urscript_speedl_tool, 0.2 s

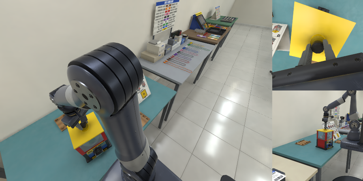R -281 534 291, 1 100 0, -34 0 -94, 30. Base. Camera 1560, 0 70 72, 100 0 0

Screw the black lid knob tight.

speedl(in_tool([0.000, 0.000, 0.000, 0.00, 0.00, 0.00]), a=5)
rq_move(150)
set_base([0.000, 0.000, 0.00])
